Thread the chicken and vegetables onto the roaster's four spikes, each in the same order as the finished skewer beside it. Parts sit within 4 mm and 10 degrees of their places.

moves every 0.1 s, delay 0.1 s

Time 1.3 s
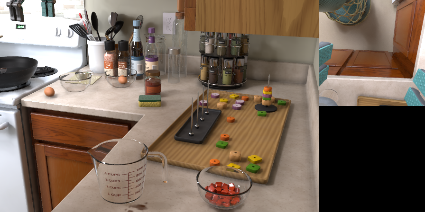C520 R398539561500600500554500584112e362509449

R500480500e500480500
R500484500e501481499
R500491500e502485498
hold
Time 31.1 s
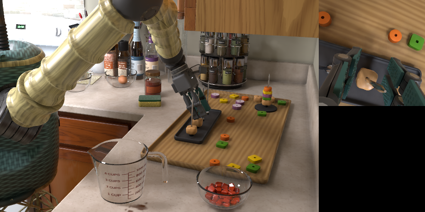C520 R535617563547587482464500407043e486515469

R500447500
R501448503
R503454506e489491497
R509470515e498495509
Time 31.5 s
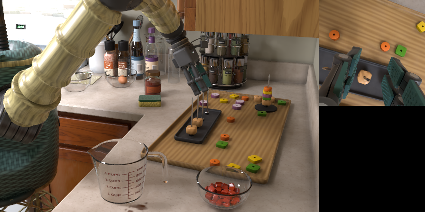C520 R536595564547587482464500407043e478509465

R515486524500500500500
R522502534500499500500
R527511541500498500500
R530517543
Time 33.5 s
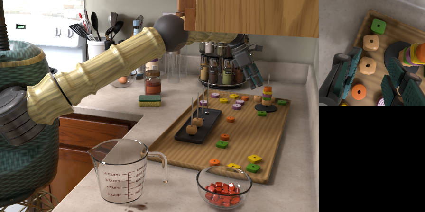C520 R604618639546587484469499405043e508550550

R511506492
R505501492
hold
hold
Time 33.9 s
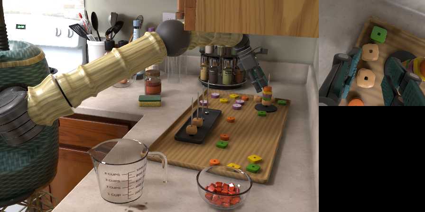C520 R608620637548587485471500404043e509554551

hold
R500504499
R500509499
R500515499
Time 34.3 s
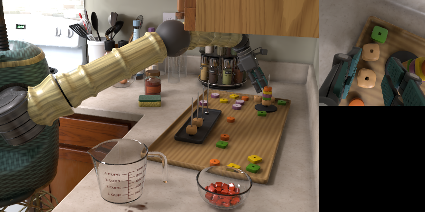C520 R608622638548586485471500404043e509554551

R500517499
R500515500
R500511500
R499506500
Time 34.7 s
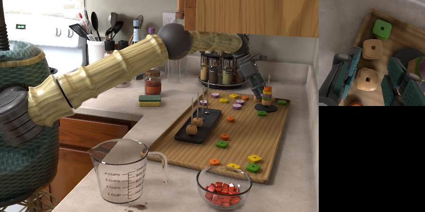C520 R608628637548586485471500404043e510557550

hold
R500500500
R500500500500500500487
hold
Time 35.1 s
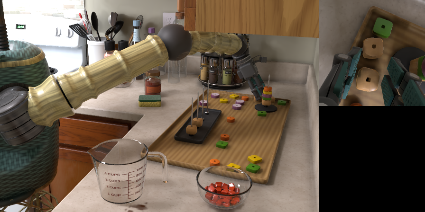C520 R608629637548586485471500404043e511557550

hold
hold
R500499500
R500494500500500500497
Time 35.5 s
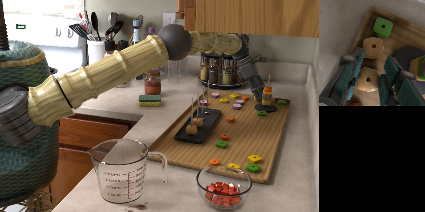C520 R608629637548586485471500404033e511557550

R499487500
R498476500
R497467498
R490460492
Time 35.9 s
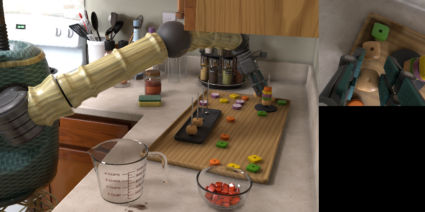C520 R608622637548586485471500404032e510555550

R482457486
R476459480
R474464476500501501500
R473471471
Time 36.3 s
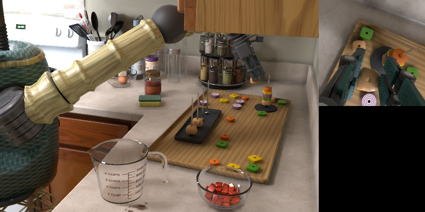C520 R600605630549586486471500404032e507542541

R471475467500501501500
R469480463500502501500
R469485461500503501500
R470489461
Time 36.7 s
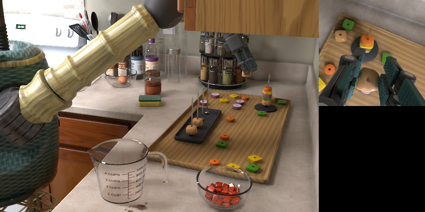C520 R587595616548586485470501405032e502528524

R470489460500502501500
R469489459500503501500
R469489460499503501500
R470490460499502501500
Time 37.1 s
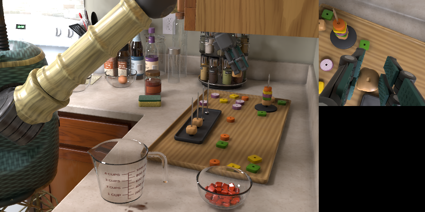C520 R574590599548586484467501406032e496518505

R471491460500502501500
R475495460500502501500
R480498464499502501500
R488502474
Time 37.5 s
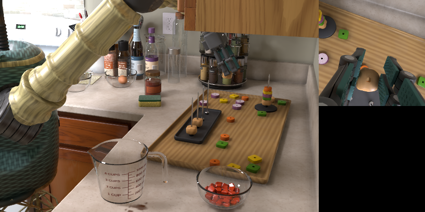C520 R562587582547586483465501406032e489512486

R495503484
R498503492
hold
hold
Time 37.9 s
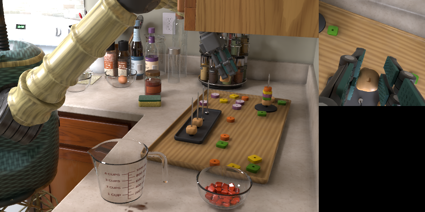C520 R560587576547587482464500407032e486512479

hold
R494500502
R486501503
R475501505
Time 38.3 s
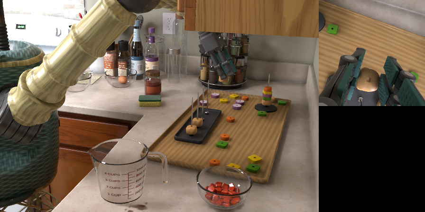C520 R558588576547587482464500407032e486511479

R467502506
R467502506
R472504505
R483508504
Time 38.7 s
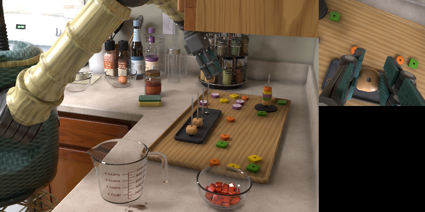C520 R545589579547586482464500407032e483508479

R493512502
R498515501
R500518500
R500525500
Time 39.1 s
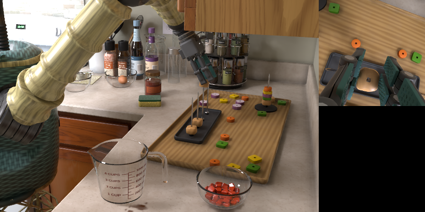C520 R542594580547587482464500407032e483508480

R500534501
R501541500
R501542500
R500540500
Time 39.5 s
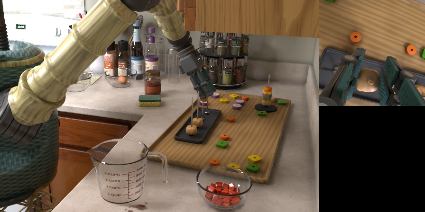C520 R542609579547587481464500407032e487511483

R500536501
R500525501
R500515500
R500508500
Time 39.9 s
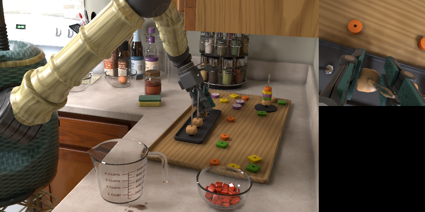C520 R542623580547587481464500407032e492515487

R500503500500500500511
hold
hold
hold
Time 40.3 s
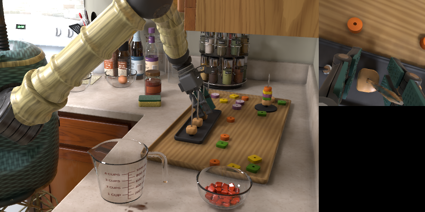C520 R542624579547587481464500407043e493516488

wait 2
R499493501
R499484501
R499470500
R500458500
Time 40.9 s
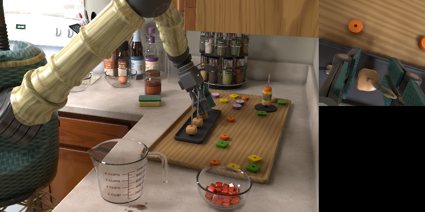C520 R542621580547587482464500407043e491515487

R500449500
R500447501e485488487
R503452504
R507461508500498500500
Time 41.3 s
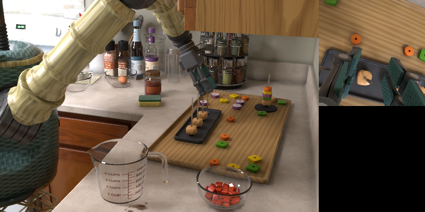C520 R542601580547587482464500407043e485509482

R515478517500496500500
R522493526500494500500
R529509534500492500500
R533517538500491499500
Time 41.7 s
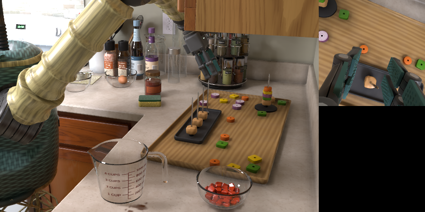C520 R548590586547587485469500405043e485508485

R533521539500491499500
R534521540500490499500
R535520541500490499500
R535519540501491499500
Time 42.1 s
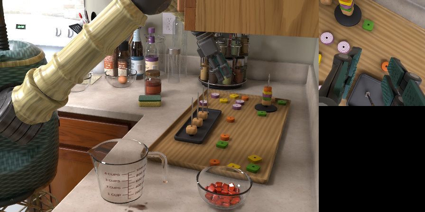C520 R562598603549587490482499402043e494516499

R535518539501493499500
R537517539501494499500
R537516539501496499500
R538516538500497499500
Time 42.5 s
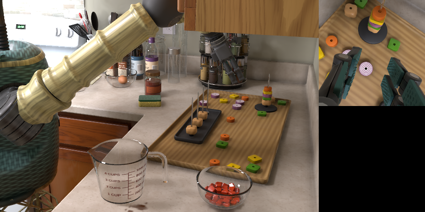C520 R578605619549587496493500400043e502527515

R540515535500498499500
R543515531
R547516523501499499500
R549517514
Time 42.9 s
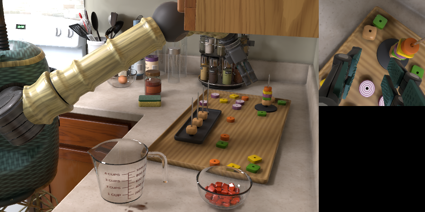C520 R596611634549587497495499400043e508541533

R549517504
R544515497
R532511494500499498500
R519506496
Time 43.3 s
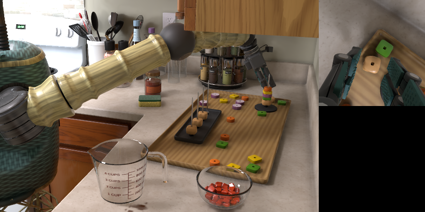C520 R616619637549587498496500400043e513557545

R509502498
hold
hold
hold
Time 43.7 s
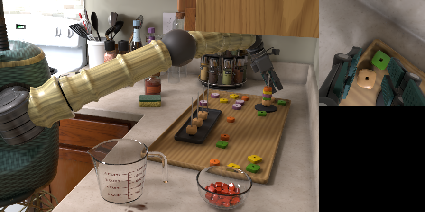C520 R621620636550587498497500400043e514561547

R500503499
R500508499500499500500
R500514499
R500517500
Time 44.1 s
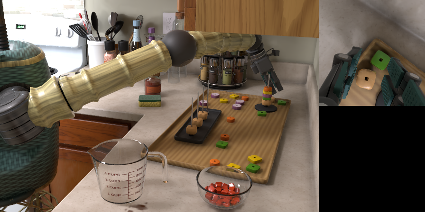C520 R621622635550587498497500400043e514561546

R500515501
R499511501
R499506500
hold
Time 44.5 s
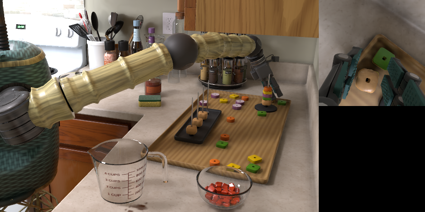C520 R622628635550587498497500400043e515564545

hold
R500500500500500500487
hold
hold
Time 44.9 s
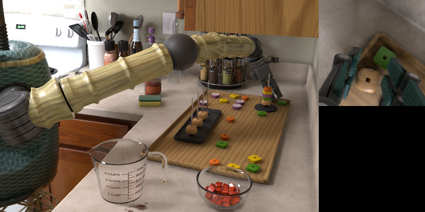C520 R622629635550587498497500400037e515564545

hold
R499496500
R499490500
R499478500
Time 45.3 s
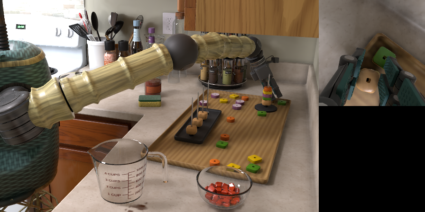C520 R622629635550587498497500400032e515564545

R498465501
R492459501
R482461499
R471469497
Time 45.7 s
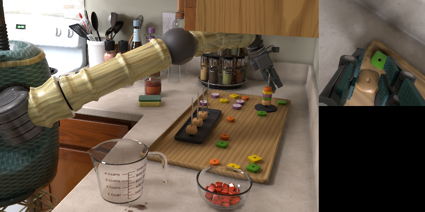C520 R620616635550587499497500400032e513558545

R460479494500501500500
R453485488500504501500
R451486481500506501500
R453483475500508501500
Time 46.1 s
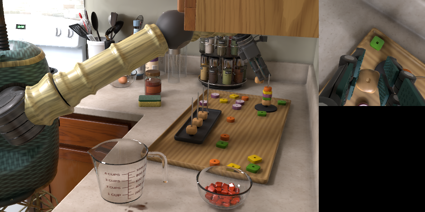C520 R604606633551586498495500400032e509543534

R456481471500510501500e483463471
R457481469500511501500
R457481467500512501500
R460481465499511501500
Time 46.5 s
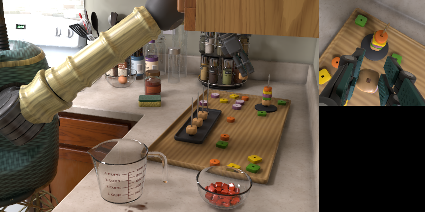C520 R585598621550586491482501402032e502527521

R464481461499511501500
R471483458499509501500
R480486456500507501500
R490491461500505501500
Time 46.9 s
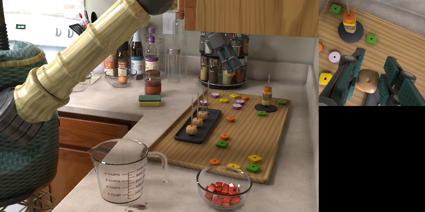C520 R569590605548586484468500405032e494515507

R497496472
R500499485
hold
hold
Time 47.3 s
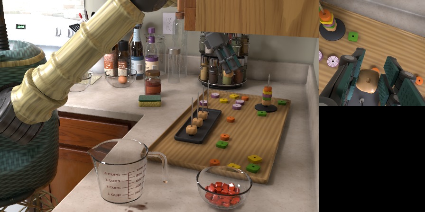C520 R566587593547586482464501407032e491513495

hold
R494501501
R486501502
R475501504
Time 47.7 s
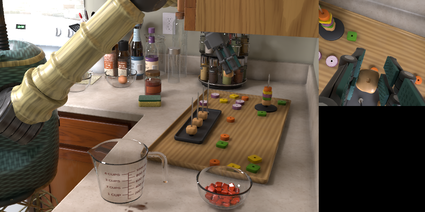C520 R565588593547586482464500407032e491513495

R467502506
R467504506
R472505505
R483508503
